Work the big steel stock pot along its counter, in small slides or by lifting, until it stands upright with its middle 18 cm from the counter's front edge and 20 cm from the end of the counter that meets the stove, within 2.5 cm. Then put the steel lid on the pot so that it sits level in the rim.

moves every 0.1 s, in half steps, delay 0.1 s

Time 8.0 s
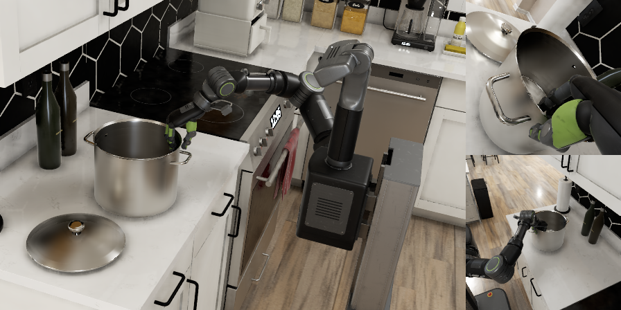C528 R483705644500600500402500479014t517536613i525571614m506562615r489563612l473564599e573674690

Rt500505500i500497500m500494500r500494500
Rt500505500i500495500m500494500r500494500
Rt500505500i500495499m500497500r500498499
R504498499i500495499m500500499
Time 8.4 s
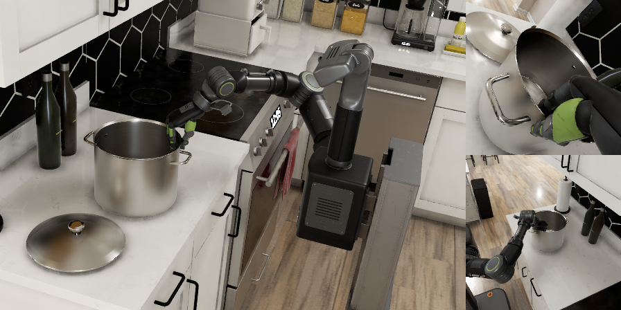C528 R482705644500600500402500479006t517540613i525568613m507557615r489559612l473563599e573674690

R506498504t500500499i501495499r500500499
R506498510i501495499
R511498522i501495499
R516498535t501516495i499496499m500495498r500497499l499498500
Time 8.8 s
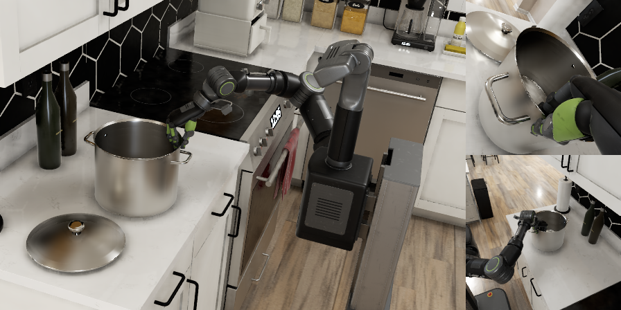C528 R483705645500600500402500479001t517541613i525558612m507558615r489560612l473564599e574674690

R521498550t504529488i498491497m499492497r500496499
R523498560t506538480i497487495m499490495r500494498l498497500
R523498564i498488495m499490495r500492497
R522498567m499489495l497495500
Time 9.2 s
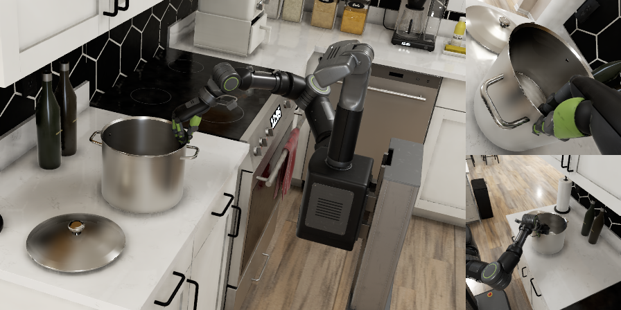C528 R486705653500600500403500477000t515543613i524556611m506558615r489562612l474567600e579677693

R524498566500504500500t509536480r499491497
R524498566i500490496
R524498566l496493500
R522498569
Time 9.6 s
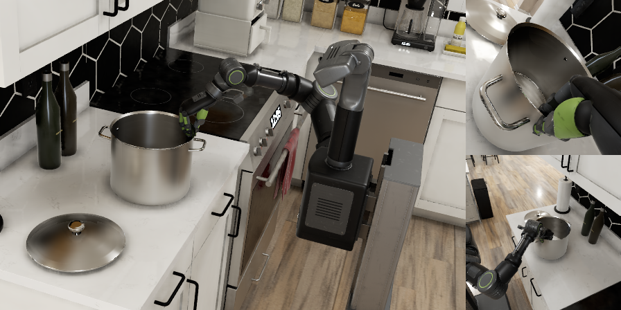C528 R491705666499600500403499476000t514543613i523556611m506558615r489562612l474569600e586681696

R522498567
R521498565
R520498557t510535481l496492500
R516498547
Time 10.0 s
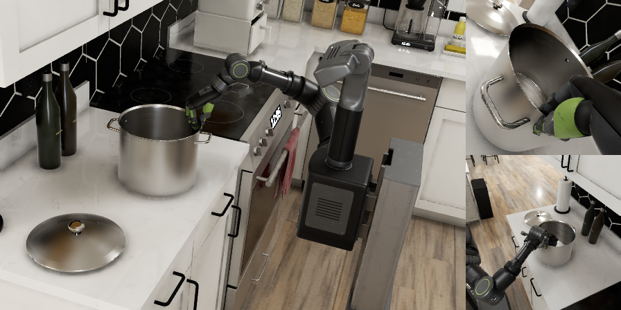C528 R494705677499600500403499476000t514543613i522556611m506558615r489562612l473568600e591685698

R512498536
R508498525
Ri501488495l497492499
R502498506
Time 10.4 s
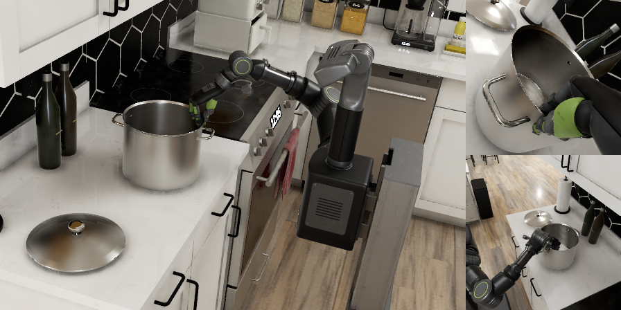C528 R497705684499600500403499477000t515544613i522557611m506558615r488561612l472566600e593687698

hold
Ri497489496l496496500
hold
R503498507
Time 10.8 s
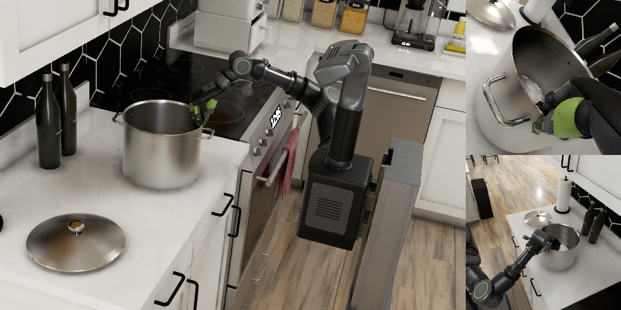C528 R497705685499600500403499477000t516543613i528557611m506558615r489561612l472566600e593687698

R505498513l497493499
R509498524
R514498535
R520498546i496489495l497496500
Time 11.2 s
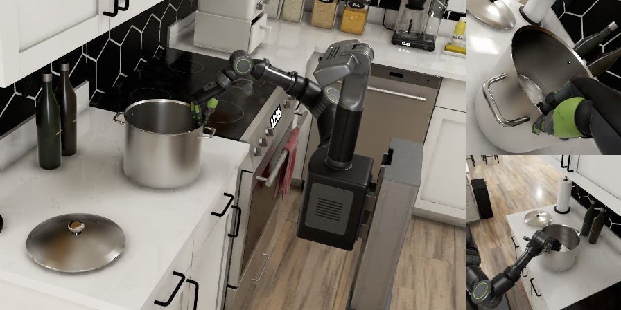C528 R498705687499600500403499477000t516543613i527556611m506557615r489561612l472566600e594687698

R523498553
R522498558
R523498560t510534481i498487495l498493499
R523498560
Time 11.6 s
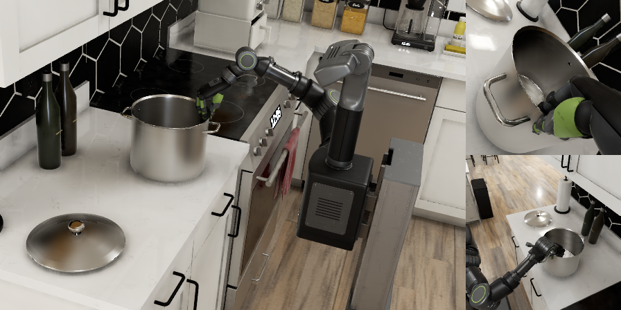C528 R502705698499600500403499477000t516544613i525557611m506558615r488561612l472566600e596689699

R523498560
R523498560i494487495l497497500
R524498555l497499500
R521498550
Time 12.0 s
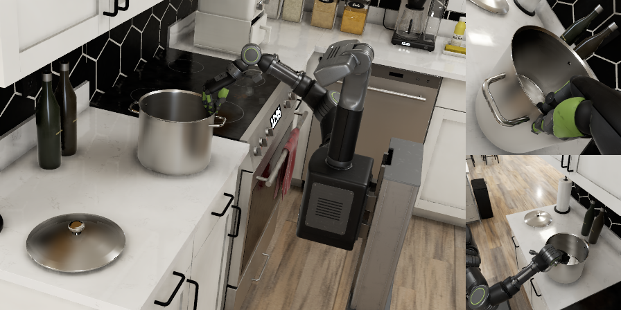C528 R505705708499600499403499477000t517543613i528556611m506557615r489561612l473566600e598691699

R516498541i500488495l497496500
R512498530l497498500
R507498519
Rt508534481m500488494l497493499
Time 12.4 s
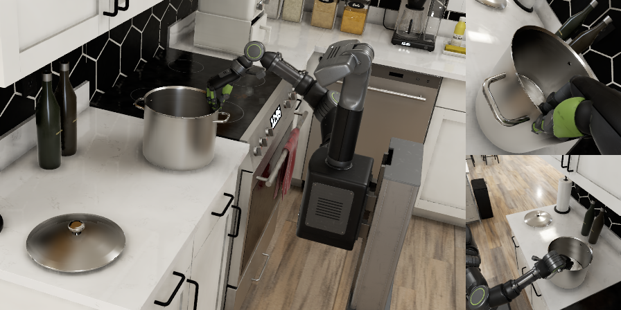C528 R509705716499600500403499477000t517544613i524557611m506558615r489561612l472567600e598691699

hold
hold
R504498499m498489495l497492499
R504498494
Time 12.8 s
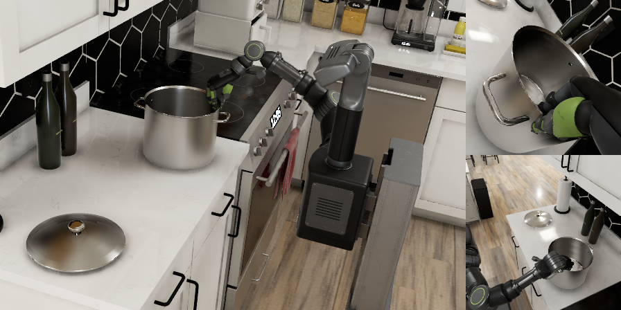C528 R509705717499600500403499476000t517543613i525557611m508557614r489560612l473565600e598691699

R505498485
R505498474t507534481l497492499
R506498461i498487495l498492499
R507498452
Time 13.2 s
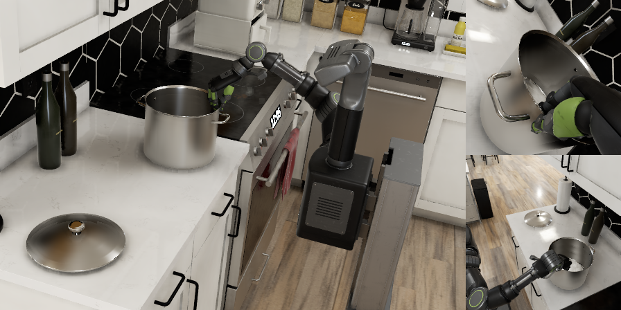C528 R510705714500600500403500478000t518544613i525558612m506556614r488558611l472560599e599692699

R508498448t506534481i497485494m499490495
R508498448i495483493r500497499l500497499
R507498452
R506498459
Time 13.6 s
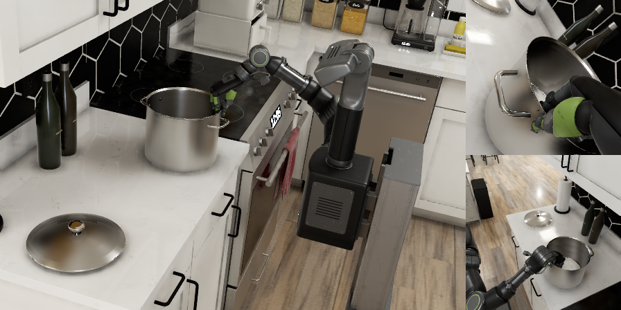C528 R512705705499600500402499479000t519544613i527559612m505555614r488554610l472555598e603694699

R504498471t504534481i495481492m501491495l500502500
R503498480
R501498487t503533482m501493496r500501500l500502500
hold
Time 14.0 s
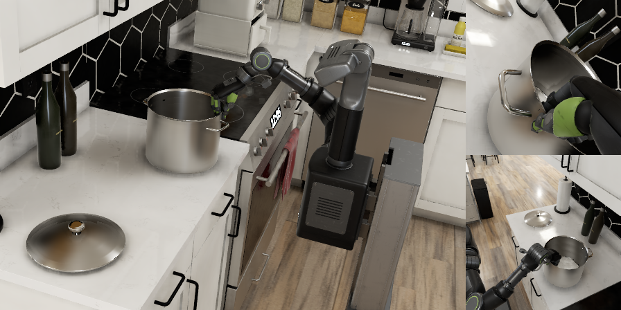C528 R512705700499600500402499480000t518545613i523560612m506555614r488554609l473553598e604696699

Ri499481493l499501500
hold
Rt503525489i499485495m499494497l499501500
Rt500509497i497494498m500498499l500501500
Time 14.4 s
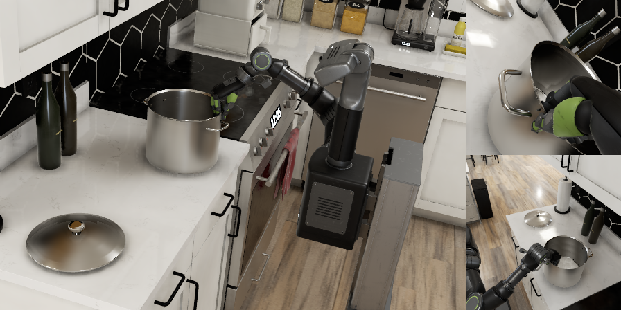C528 R512705700499600500402499480000t518544613i527561612m507555613r488554609l473551597e604696699

Rt499500500i498500500m500501500
Rt499499500i499501500m500502500r500501500l500502501
Rt499499499i499502500m500502500r500503500l500503501
Rt500499499i499503500m500503500r500504500l500505501
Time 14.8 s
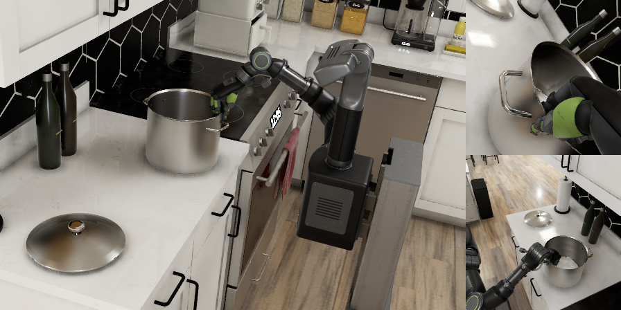C528 R512705699499600500402499479001t518541614i524562612m506557614r488555609l474552597e604696699

Rt499494500i499507501m500507500r500507501l500508501
Rt499489500i501512502m500510501r500509501l499513502
Rt499491500i502513501m500509500r500509501l499512501
Ri502506501m500506501r500507501l499513501
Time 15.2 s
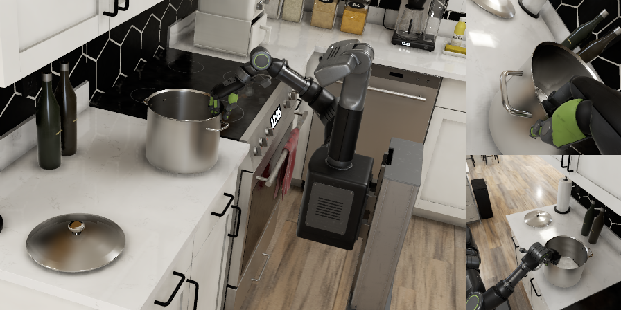C528 R512705699500600500402500479011t517537613i523566613m506563614r488561610l474557599e604695699

Rt500498500i501499500
Ri500496500l499506500
R499496498t500496500i500499500m500504500r500505500l499506500
R501484497t500495500i500503500m500505499r500506500l499506499
